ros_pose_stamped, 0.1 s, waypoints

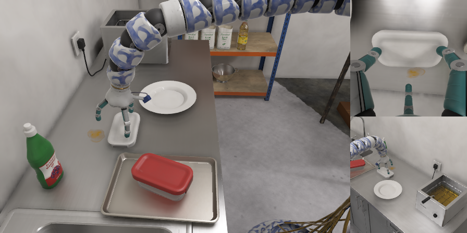R 674 437 55, 17 10 -98, -31 95 4, 126, tips 0 -71 146, 64 35 146, -60 35 147. Camera -11 768 669, 58 -51 -63, -67 -75 -1
pose: {position: {x: 0.6744, y: 0.4375, z: 0.0548}, orientation: {x: -0.157, y: 0.983, z: 0.036, w: 0.092}}
gripper: {position: 0.1262}
thumb: {thumb_x: 0.0000, thumb_y: -0.0710, thumb_z: 0.1463}
index: {index_x: 0.0638, index_y: 0.0349, index_z: 0.1462}
middle: {middle_x: -0.0603, middle_y: 0.0348, middle_z: 0.1472}

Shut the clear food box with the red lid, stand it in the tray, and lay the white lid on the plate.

pose: {position: {x: 0.6831, y: 0.4134, z: 0.0672}, orientation: {x: -0.344, y: 0.938, z: 0.008, w: 0.033}}
gripper: {position: 0.1305}
thumb: {thumb_x: 0.0000, thumb_y: -0.0726, thumb_z: 0.1460}
index: {index_x: 0.0636, index_y: 0.0365, index_z: 0.1467}
middle: {middle_x: -0.0623, middle_y: 0.0357, middle_z: 0.1468}
